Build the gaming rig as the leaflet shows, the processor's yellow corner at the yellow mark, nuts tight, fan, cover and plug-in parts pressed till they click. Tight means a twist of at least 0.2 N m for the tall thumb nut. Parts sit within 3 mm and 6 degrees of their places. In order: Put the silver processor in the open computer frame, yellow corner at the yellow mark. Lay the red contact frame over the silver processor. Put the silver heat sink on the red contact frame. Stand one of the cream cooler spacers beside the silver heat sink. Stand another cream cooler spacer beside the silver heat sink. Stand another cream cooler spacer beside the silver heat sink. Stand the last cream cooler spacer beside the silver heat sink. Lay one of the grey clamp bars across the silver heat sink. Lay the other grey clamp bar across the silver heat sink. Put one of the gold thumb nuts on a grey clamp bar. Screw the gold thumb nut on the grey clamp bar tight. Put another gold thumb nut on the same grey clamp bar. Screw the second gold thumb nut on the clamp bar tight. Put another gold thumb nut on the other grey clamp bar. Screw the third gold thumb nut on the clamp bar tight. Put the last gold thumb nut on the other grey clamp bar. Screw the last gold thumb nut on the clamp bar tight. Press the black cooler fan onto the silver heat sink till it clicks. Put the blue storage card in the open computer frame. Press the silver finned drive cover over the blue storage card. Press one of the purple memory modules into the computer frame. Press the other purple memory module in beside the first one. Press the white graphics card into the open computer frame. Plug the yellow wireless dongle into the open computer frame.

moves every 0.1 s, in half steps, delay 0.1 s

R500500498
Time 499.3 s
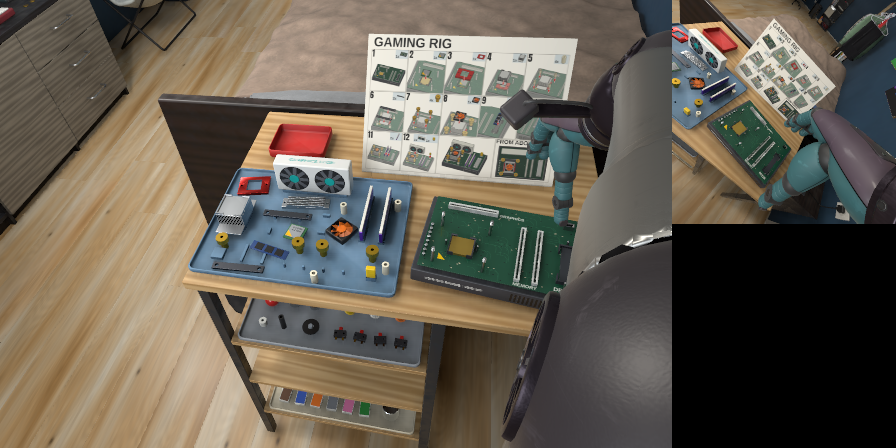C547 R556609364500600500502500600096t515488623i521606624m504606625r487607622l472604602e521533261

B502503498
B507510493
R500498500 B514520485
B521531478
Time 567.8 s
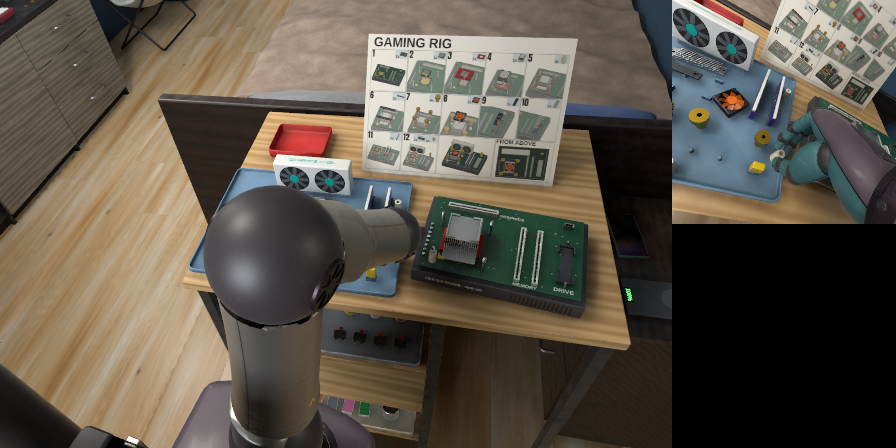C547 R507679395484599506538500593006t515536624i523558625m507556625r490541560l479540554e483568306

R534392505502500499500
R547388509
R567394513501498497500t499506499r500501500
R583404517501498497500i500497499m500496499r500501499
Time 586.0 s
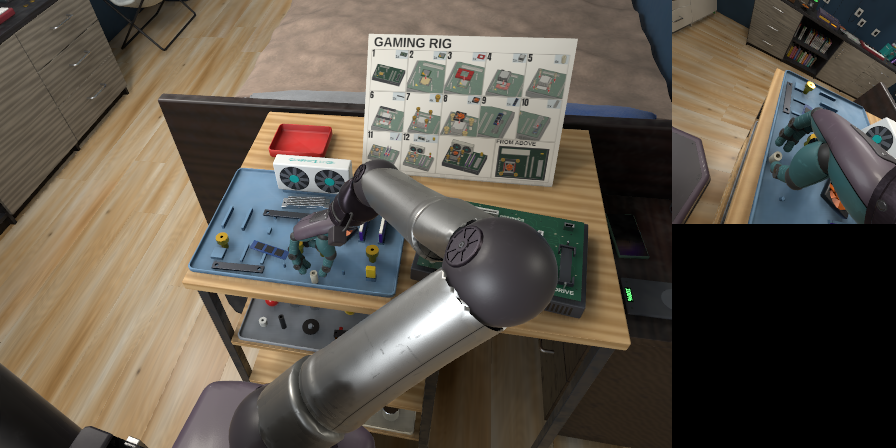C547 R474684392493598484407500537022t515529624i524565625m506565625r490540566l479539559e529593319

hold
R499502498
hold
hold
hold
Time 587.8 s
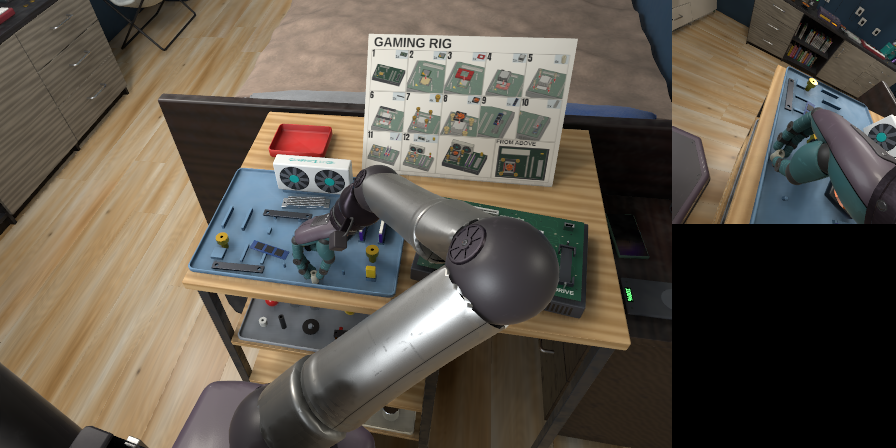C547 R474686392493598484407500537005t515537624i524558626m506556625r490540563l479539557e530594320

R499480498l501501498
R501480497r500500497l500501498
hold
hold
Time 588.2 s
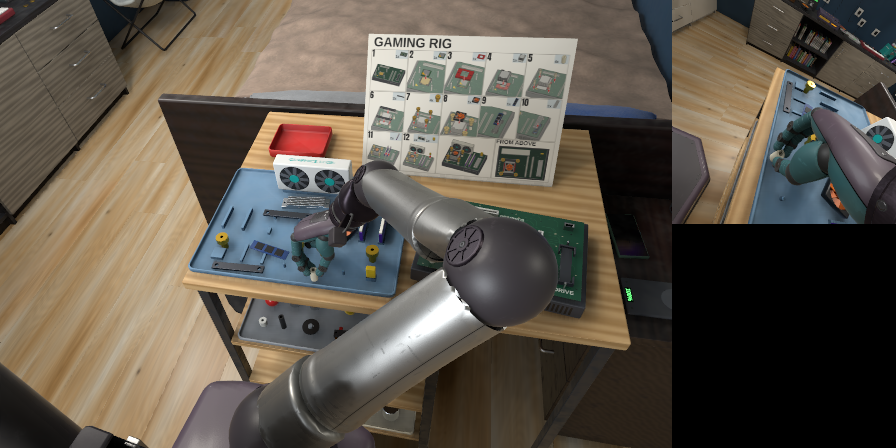C547 R474683392493598484407500537005t515536624i524557625m506556625r490540560l479540554e529593318

Rt501507498r500501499l500501499
R499498498
hold
R499496498500502500500r499501499
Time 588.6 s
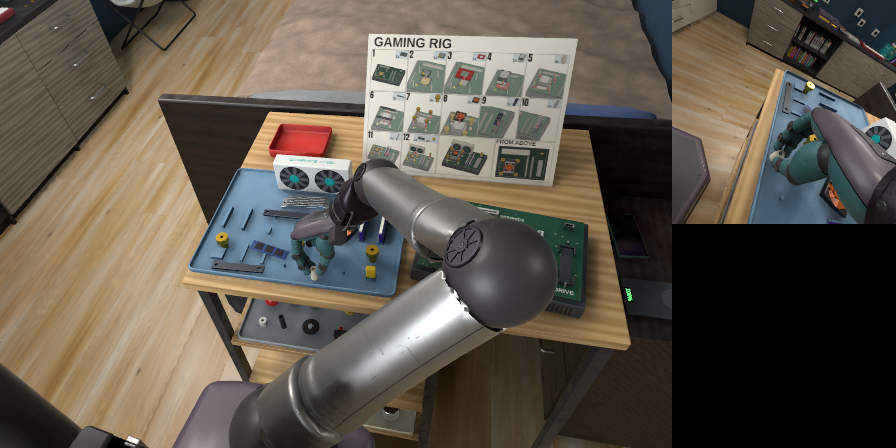C547 R474682392493598484407500537005t515536624i524557625m506555625r490541558l479541553e529593318

R503480498500504500500
R514464496500512500500
R536446494502528499500
R560438491502544499500
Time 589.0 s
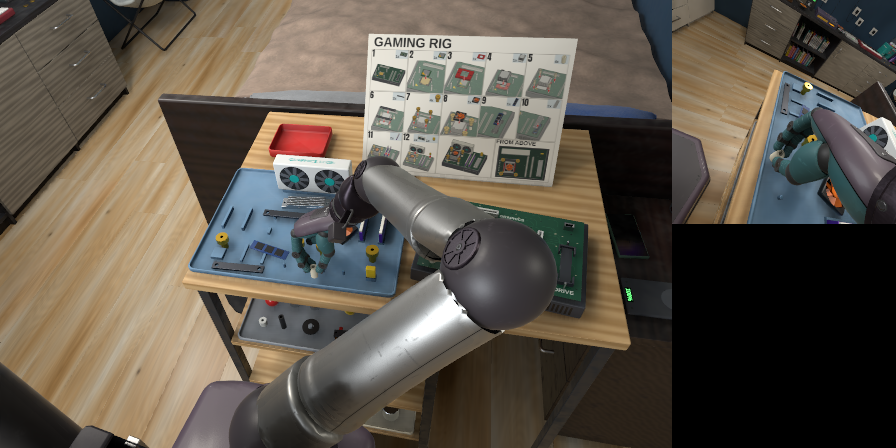C547 R474680392493598484408500540005t516536624i524557625m506555625r490542558l479541553e528591316

R580440489502560499500
R590448487502570499500
R595458487502576499500
R598466487503576498500
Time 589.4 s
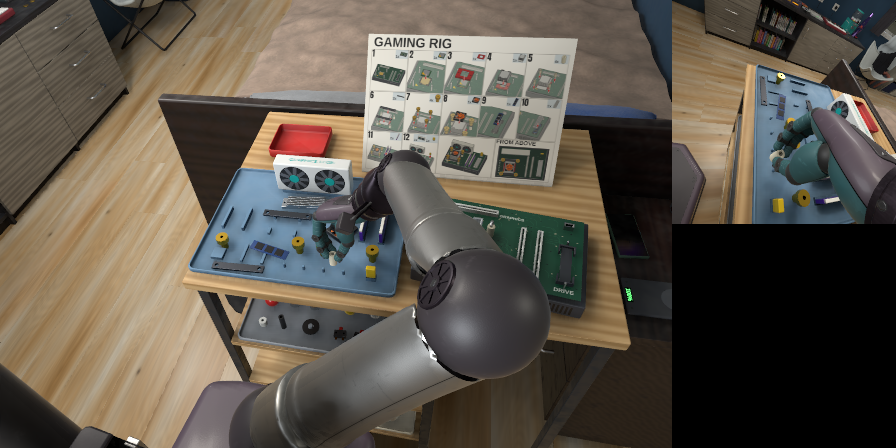C547 R486670391489599488424500565005t516536624i524557625m506555625r490542558l478541553e520584301

R599472486503576498500
R599478486503576498500
R599480486501578497500
R598484487501578497500
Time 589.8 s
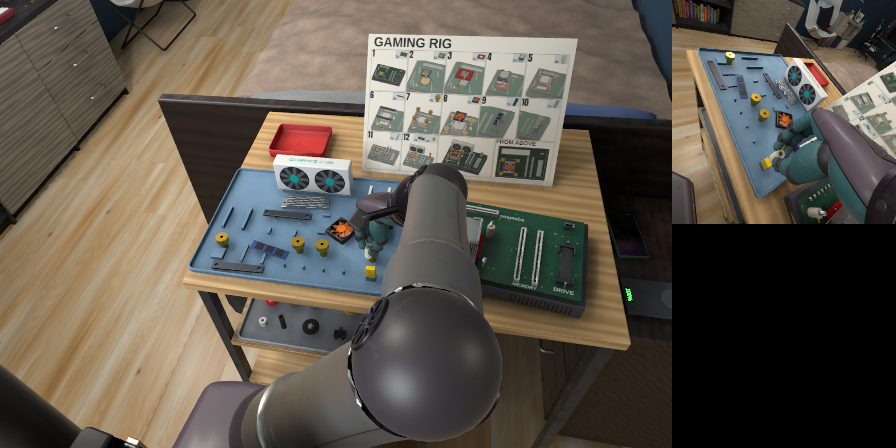C547 R502665389486599495460499592005t516536624i524557625m506555625r490542558l478541553e507578289

R598486487501578497500
R596488488501576497500
R599490489501576497500
R599494489500576496500
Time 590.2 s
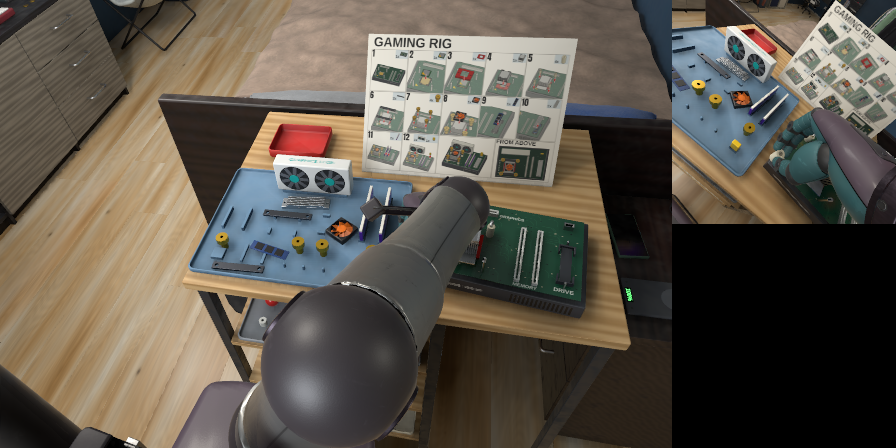C547 R519662387486599502505499600005t516536624i524557625m506555625r490542558l478541553e492573288

R599498489500576496500e422474568
R596498488500576496500e434480573
R590500490500572496500
R582504492500566496500
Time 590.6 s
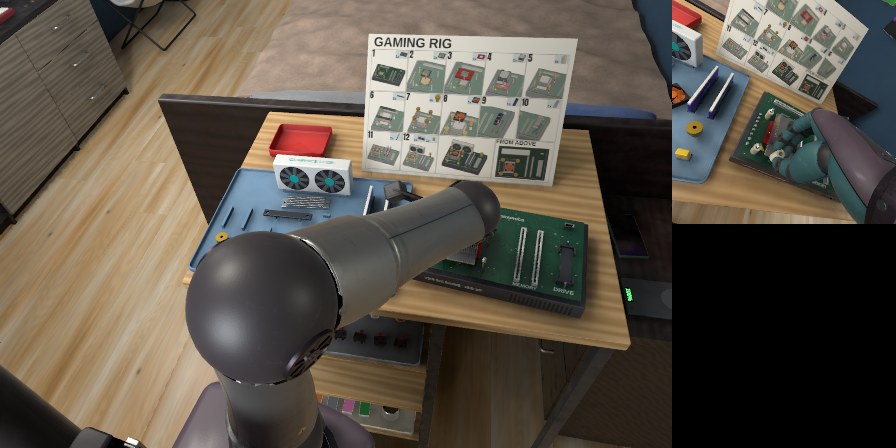C547 R536662385490599507547499588005t516536624i524557625m506555625r490542558l478541553e480569298

R566510493500552496500i500497499r500501499
R549514496500538496500
R527512498501522497500
R511506498499510498500
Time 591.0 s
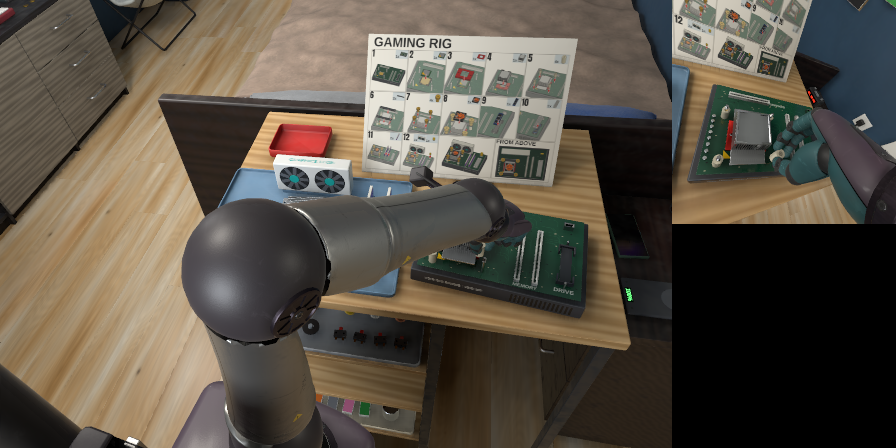C547 R548663384494599509573498568005t516536624i524557625m506555625r490542557l478541553e480568304

hold
R499500498
hold
hold
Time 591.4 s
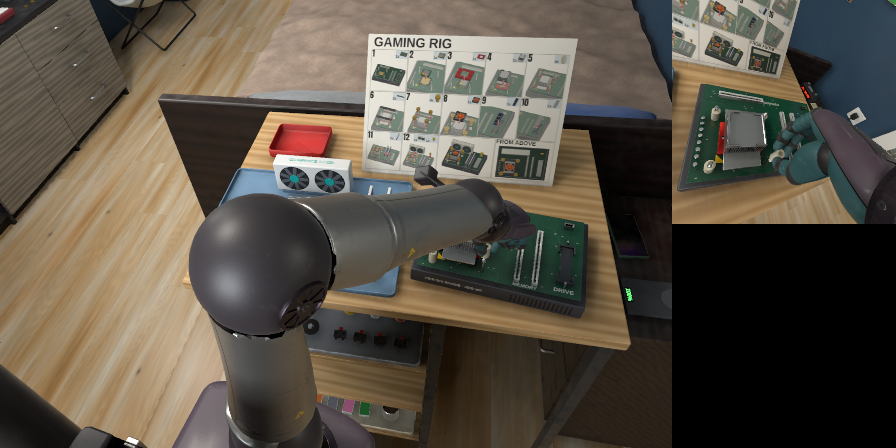C547 R550664384495599509576498565005t516536624i524557625m506555625r490542557l478541553e481568304

R501504497
R501506497
R501510497
R499510498
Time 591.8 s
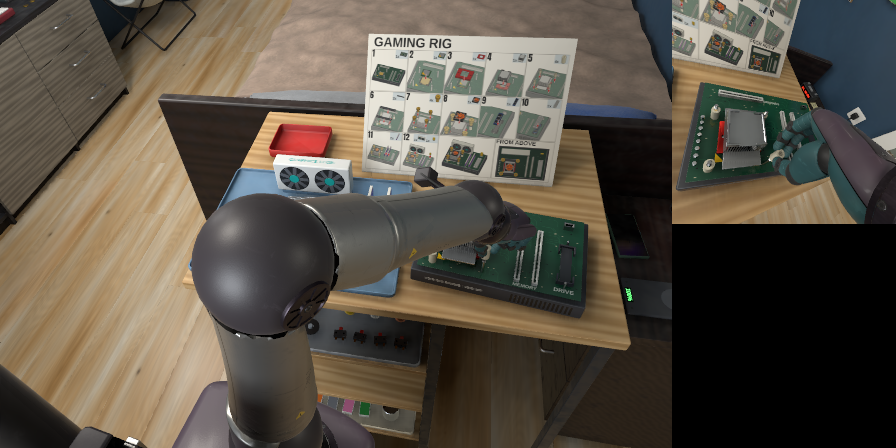C547 R550665384496599509576498565005t516536624i524557625m506555625r490542557l478541553e481568304

R499512498
R500512500
hold
hold
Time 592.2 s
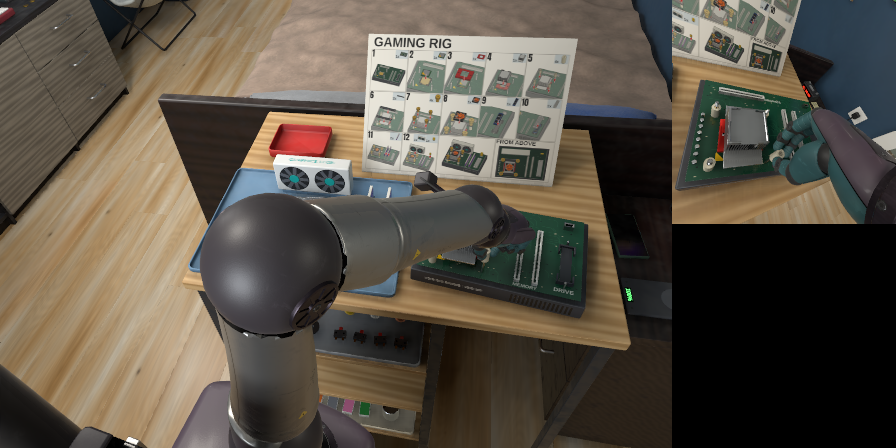C547 R550667384496599509576498565005t516536624i524557625m506555625r490542557l478541553e483568305

hold
hold
R499516498
R499534498
R499546498
